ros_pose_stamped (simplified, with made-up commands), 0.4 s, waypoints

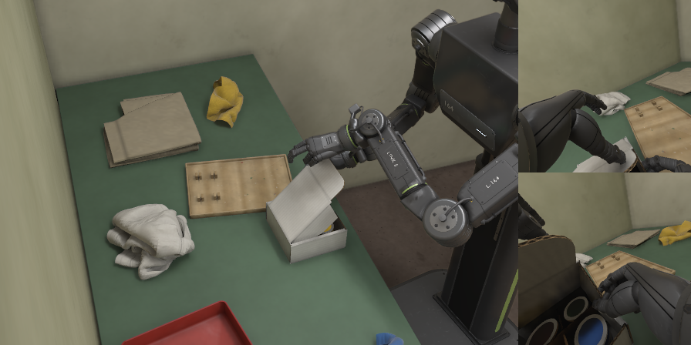R 420 -213 99, 76 36 -54, 43 -90 0, 6, tips 16 30 105, 20 51 106, 5 47 105, -9 35 51, -18 34 47. L 447 -189 223, 21 -42 -88, -95 14 -29, 70, tips 12 2 105, 20 -81 106, 5 -81 105, -8 -34 55, -18 -33 50. Base. Camera 1160 945 1371, -34 -66 -67, -89 46 0
right_pose: {position: {x: 0.4200, y: -0.2135, z: 0.0992}, orientation: {x: -0.855, y: -0.192, z: -0.470, w: 0.106}}
right_gripper: {position: 0.0058}
right_thumb: {thumb_x: 0.0159, thumb_y: 0.0304, thumb_z: 0.1047}
right_index: {index_x: 0.0204, index_y: 0.0506, index_z: 0.1060}
right_middle: {middle_x: 0.0054, middle_y: 0.0472, middle_z: 0.1050}
right_ring: {ring_x: -0.0086, ring_y: 0.0351, ring_z: 0.0510}
right_little: {little_x: -0.0177, little_y: 0.0335, little_z: 0.0466}
left_pose: {position: {x: 0.4468, y: -0.1885, z: 0.2233}, orientation: {x: 0.613, y: -0.752, z: 0.236, w: 0.050}}
left_gripper: {position: 0.0705}
left_thumb: {thumb_x: 0.0120, thumb_y: 0.0020, thumb_z: 0.1051}
left_index: {index_x: 0.0199, index_y: -0.0809, index_z: 0.1057}
left_middle: {middle_x: 0.0051, middle_y: -0.0812, middle_z: 0.1054}
left_ring: {ring_x: -0.0081, ring_y: -0.0337, ring_z: 0.0552}
left_little: {little_x: -0.0177, little_y: -0.0326, little_z: 0.0501}
base: {forward: 0.0000, left: 0.0000, turn_left: 0.000}

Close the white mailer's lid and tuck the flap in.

right_pose: {position: {x: 0.4195, y: -0.2156, z: 0.0864}, orientation: {x: -0.866, y: -0.279, z: -0.381, w: 0.165}}
right_gripper: {position: 0.0250}
right_thumb: {thumb_x: 0.0132, thumb_y: 0.0202, thumb_z: 0.1048}
right_index: {index_x: 0.0199, index_y: 0.0590, index_z: 0.1056}
right_middle: {middle_x: 0.0054, middle_y: 0.0583, middle_z: 0.1055}
right_ring: {ring_x: -0.0086, ring_y: 0.0351, ring_z: 0.0535}
right_little: {little_x: -0.0179, little_y: 0.0335, little_z: 0.0480}
left_pose: {position: {x: 0.4426, y: -0.1920, z: 0.2215}, orientation: {x: 0.605, y: -0.761, z: 0.228, w: 0.048}}
left_gripper: {position: 0.0717}
left_thumb: {thumb_x: 0.0122, thumb_y: 0.0034, thumb_z: 0.1048}
left_index: {index_x: 0.0199, index_y: -0.0812, index_z: 0.1057}
left_middle: {middle_x: 0.0050, middle_y: -0.0815, middle_z: 0.1054}
left_ring: {ring_x: -0.0081, ring_y: -0.0336, ring_z: 0.0550}
left_little: {little_x: -0.0180, little_y: -0.0331, little_z: 0.0496}
